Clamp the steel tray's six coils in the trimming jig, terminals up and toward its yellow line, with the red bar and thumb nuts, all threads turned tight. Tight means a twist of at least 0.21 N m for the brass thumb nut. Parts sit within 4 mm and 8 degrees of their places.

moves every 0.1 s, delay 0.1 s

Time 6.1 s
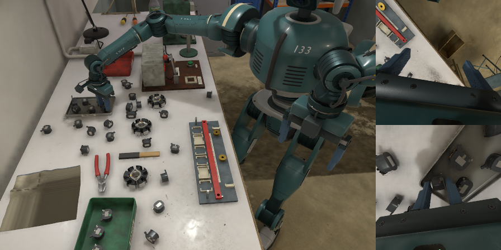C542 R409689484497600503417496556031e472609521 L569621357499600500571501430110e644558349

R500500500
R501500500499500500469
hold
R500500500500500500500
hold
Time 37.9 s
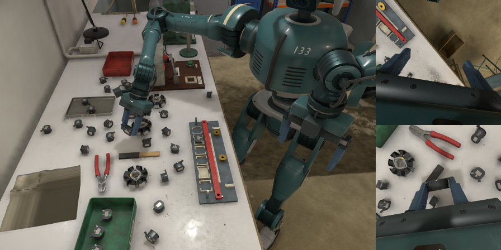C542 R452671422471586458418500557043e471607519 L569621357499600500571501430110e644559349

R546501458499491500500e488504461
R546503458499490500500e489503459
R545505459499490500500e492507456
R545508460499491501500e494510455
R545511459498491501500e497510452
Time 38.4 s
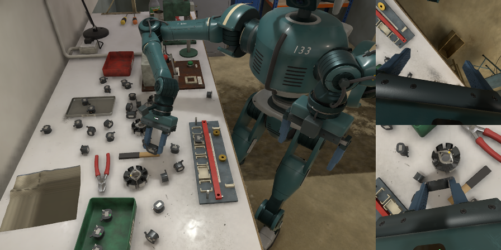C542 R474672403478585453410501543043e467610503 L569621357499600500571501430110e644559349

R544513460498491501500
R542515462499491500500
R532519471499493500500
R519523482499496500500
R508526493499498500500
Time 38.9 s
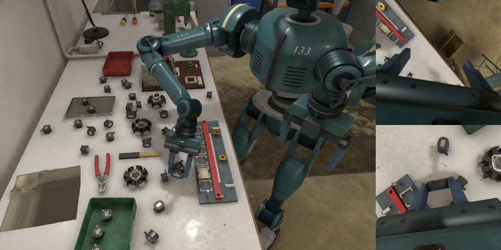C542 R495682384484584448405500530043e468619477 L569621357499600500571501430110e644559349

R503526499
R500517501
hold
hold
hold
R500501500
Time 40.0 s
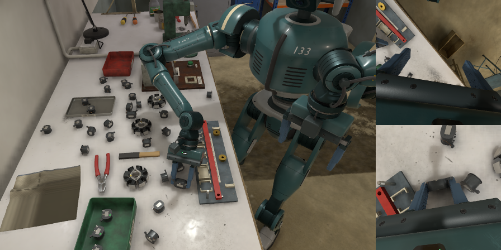C542 R496691384484584448404500529043e469623476 L569621357499600500571501430110e644559349

R500504500
R500504500
R500500500
hold
hold
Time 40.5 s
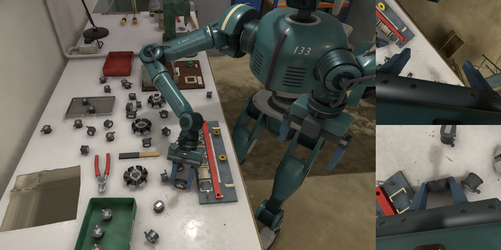C542 R496692384484584448404501529043e469624476 L569621357499600500571501430110e644559349

hold
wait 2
R500500500500500500510
R500500500500500500506
hold
hold
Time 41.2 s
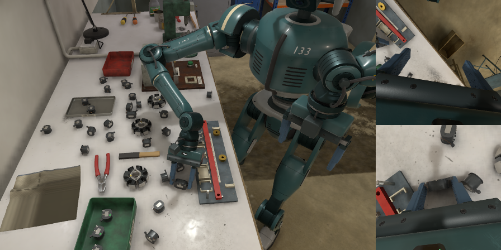C542 R496692384485584448404501529049e469623476 L569621357499600500571501430110e644559349

hold
hold
R502486507
R502472514501500501490
R490466522505499502500
R475471529509497504500
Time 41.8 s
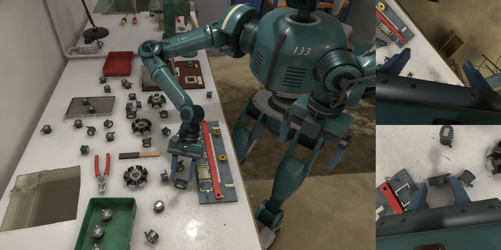C542 R496685387484584448404499529044e468621478 L569621357499600500571501430110e644559349

R461478537513495506500e493468530
R455485544516494507500e496470531
R453490546518493507500
R452493547518493506500
R451496547518493506500
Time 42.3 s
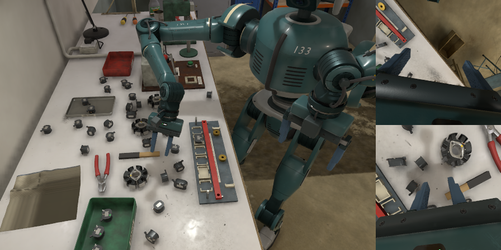C542 R475675408478593469403482517039e465607494 L569621357499600500571501430110e644559349

R451499548518493505500
R452500547519493505500
R451500547519493504500e503492518 Le500500501
R451500547518493503500e503493514
R451499548518493503500e503495513 Le500497501
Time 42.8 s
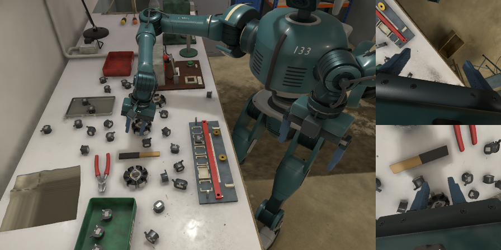C542 R446675435471596499404471494039e467602508 L569621357499600500571501430110e644558349

R452499547519492502500e502498508
R453499546519492502500e501498505 Le500504499
R452499546519493501500
R451499548519493501500
R452500547519493500500
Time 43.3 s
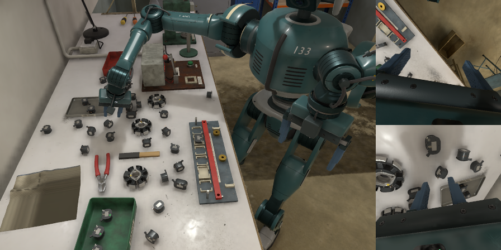C542 R421674460467591527407475472039e468601511 L569621357499600500571501430110e644559349

R452502546519494499500
R452505545519494498500
R453508546518494498500
R454511545518494498500
R456513542518494498500
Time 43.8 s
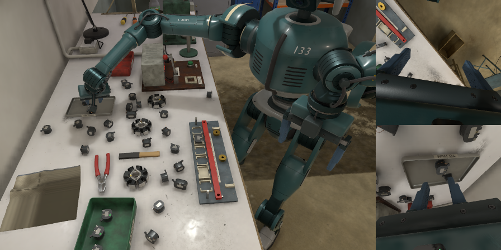C542 R399677482467581549410488458039e467603506 L569621357499600500571501430110e644559349

R463512533515495498500
R473508523510497499500
R486504512505498500500
hold
hold
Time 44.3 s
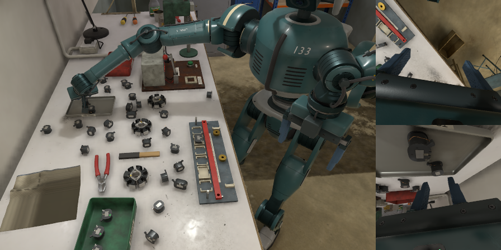C542 R385681495466571562412500452039e466612492 L569621357499600500571501430110e644559349

R500501499
R500501500500500500500
hold
R499505500500499500500
R498514502500498500500
R496519505
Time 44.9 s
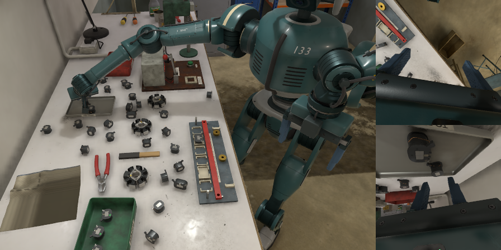C542 R385682495465571562413500451039e466613492 L569621357499600500571501430110e644559349

R494518508500499500500
R494514509
R496510508
R497506505
hold
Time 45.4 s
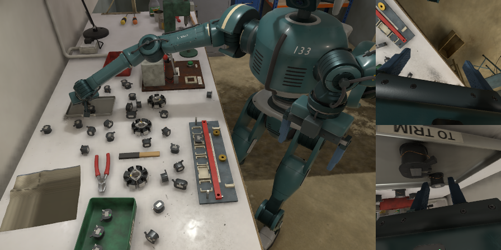C542 R383690499465571561413500450039e467620488 L569621357499600500571501430110e644559349

hold
hold
R500500501500500500461
hold
hold
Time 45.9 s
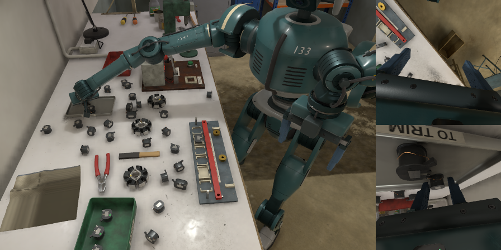C542 R382690499464571561414500450034e467621487 L569621357499600500571501430110e644559349

hold
hold
hold
R501484500
R504469499500500498500
R520462494499498490500
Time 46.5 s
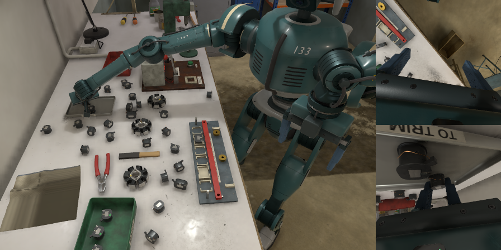C542 R382689499464571561414500450027e467619489 L569621357499600500571501430110e644559349

R538466487498495481500e498460534
R552473483497492474500
R561480481496491469500
R565488479495490467500
R566494478493490467500
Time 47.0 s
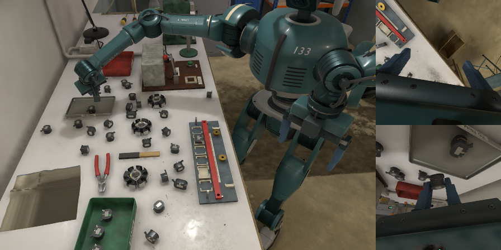C542 R405672492487583554426529439027e467601509 L569621357499600500571501430110e644559349

R567498477491489467500
R568500477489488468500
R568501476486488469500
R568500476484488469500
R567500476482488470500
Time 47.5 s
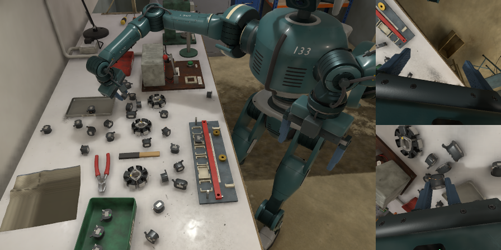C542 R440671480525588539464546419027e470602517 L569621357499600500571501430110e644559349

R567500476480489472500e506504513
R566504476479490474500e505505513
R565509476478490475500e504507509
R562515477477491477500e503511506
R556519478477492479500e502510504
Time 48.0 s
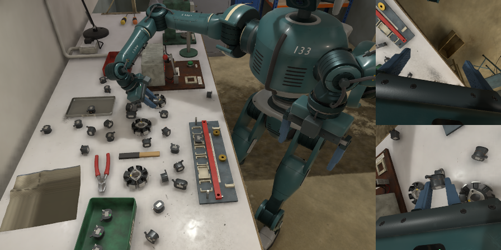C542 R471673469556580520498526403027e472604522 L569621357499600500571501430110e644559349

R542525484483495485500
R524528491490498491500
R510530496495499496500
R503528498
R500517499500500500500
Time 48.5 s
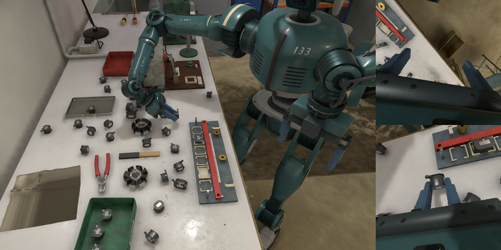C542 R489685463572569507509500400027e472609521 L569621357499600500571501430110e644559349

R500506500
hold
hold
hold
R499502500
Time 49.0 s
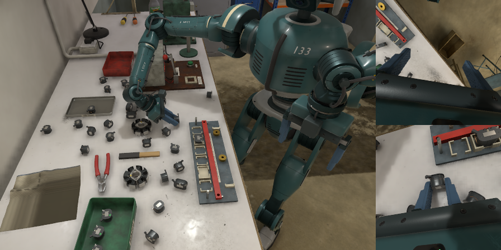C542 R489690463572569507509500400027e471611519 L569621357499600500571501430110e644559349

R499504500
R500505500
R500505500
R500504500
R500503500
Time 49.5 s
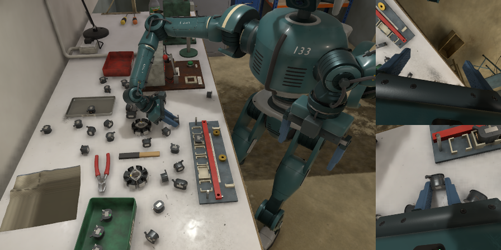C542 R489692463572569506509500400027e471612518 L569621357499600500571501430110e644559349

R500503500
R500500500
hold
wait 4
R500500500500500500510
R500500500500500500508
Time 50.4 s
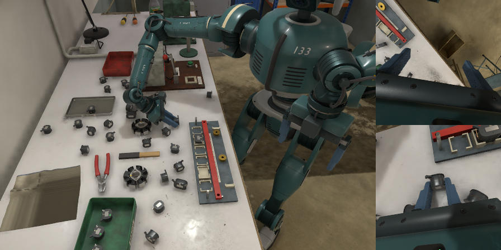C542 R489692463572569507509500400027e471612518 L569621357499600500571501430110e644559349

hold
hold
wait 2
R491489499
R482476499501501501504
R473466501504505504500
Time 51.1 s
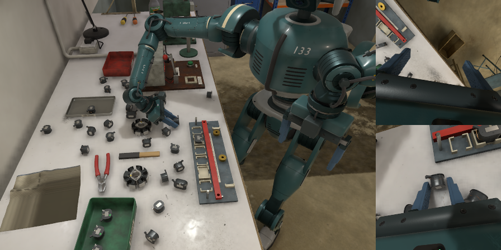C542 R486689462572569506509500400036e471611519 L569621357499600500571501430110e644559349

R469464506508510507500
R458469510512515512500
R448478513515519515500
R441489514516523517500
R438496514516525517500
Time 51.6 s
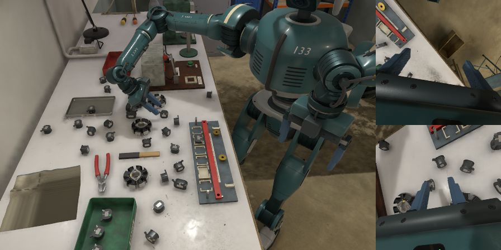C542 R468675466562579504487515402039e473606524 L569621357499600500571501430110e644559349

R438500514514526517500e496493493
R437502514513527518500
R436503515512528518500
R435504515510529518500
R435504515508529518500
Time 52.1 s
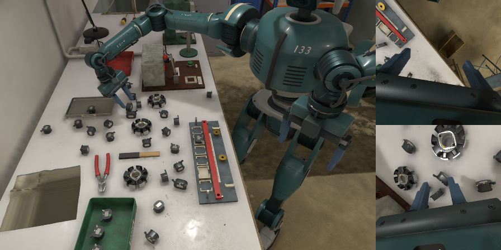C542 R436674474537593502438526426039e471603520 L569621357499600500571501430110e644559349

R437507514506529518500
R438512514504529517500
R441517513503528516500
R453517511502522513500
R466514507501516510500
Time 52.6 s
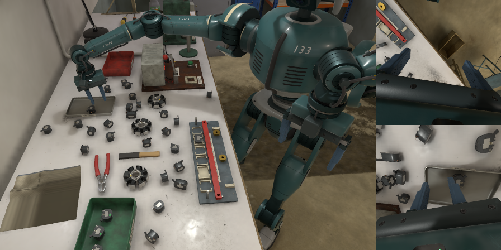C542 R404678481509600500405509471039e467606508 L569621357499600500571501430110e644559349

R481508503501508506500
hold
hold
hold
R500507501500501500500
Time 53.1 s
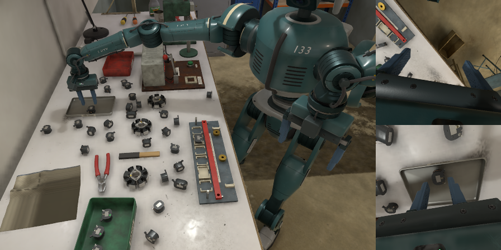C542 R395682483500600500401500485039e466610500 L569621357499600500571501430110e644559349

R500514502500502500500
R500517501
R500516500
R500512499
R500508500
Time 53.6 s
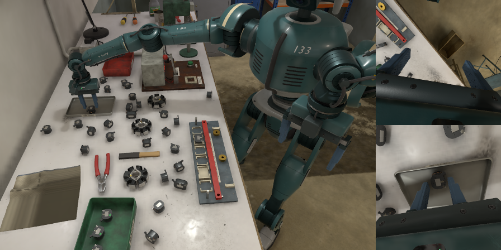C542 R395688484500600500401500487039e466614497 L569621357499600500571501430110e644559349

R500504500
hold
hold
R499500500500500501461
hold
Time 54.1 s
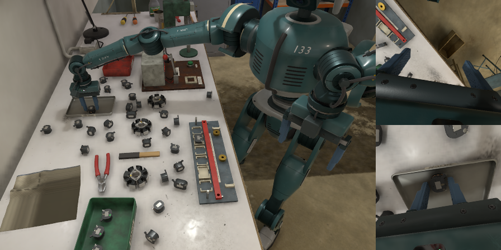C542 R395690484500600500401500487039e466616495 L569621357499600500571501430110e644559349

R500500500500500500500
hold
hold
hold
R500485500
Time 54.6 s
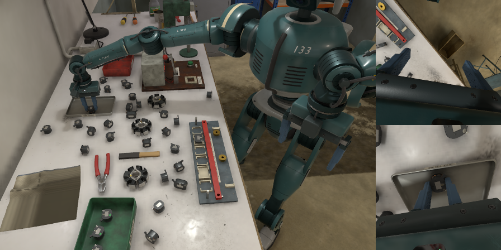C542 R395690483500600500401500487029e466615496 L569621357499600500571501430110e644559349

R502470499500498500500
R512468495500492500500
R523477489500485500500e505474538 Le500500501
R530482485500478499500
R539484480499471499500
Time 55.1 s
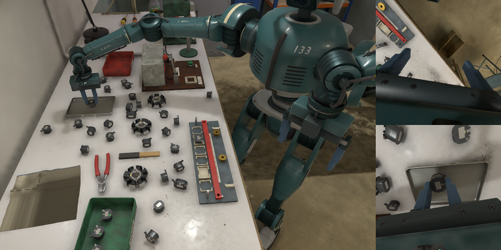C542 R399679481499600501403499476029e467606508 L569621357499600500571501430110e644559349

R546486476499465499500
R551489474500462499500
R551493473500462499500
R550496473500462499500
R550498473500462499500
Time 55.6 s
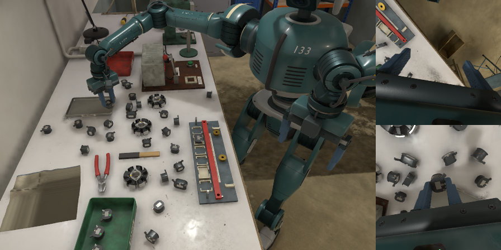C542 R422673469499600500434500425029e473601524 L569621357499600500571501430110e644559349

R550499473500462499500
R551500473500462499500e501497500
R550500474500462500500e498495495
R550500473499462500500
R549500474500463499500
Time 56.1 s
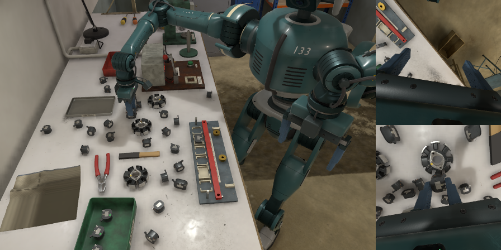C542 R448672456499600500496500400029e474600525 L569621357499600500571501430110e644559349

R550500474500462499500
R549500474500462499500
R549500474500463500500
R550500474500463500500e490495468
R550501474500463499500e490494463
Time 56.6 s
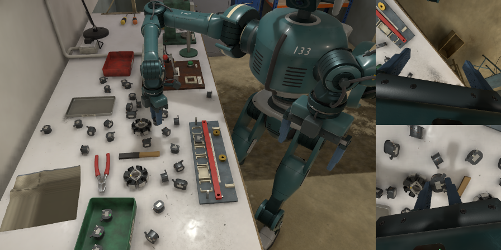C542 R474672442500600500560500420029e470599516 L569621357499600500571501430110e644559349

R549503474500462499500e491496458
R549505474500463500500e493499452
R549507474500463500500e496499446
R547510475500465500500
R538514480499471499500
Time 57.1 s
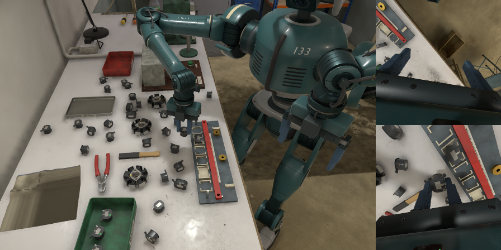C542 R500674429500600500597500476029e466598492 L569621357499600500571501430110e644559349

R527518486499479499500
R514521492500489500500
R505522497500496500500
R500513500
hold
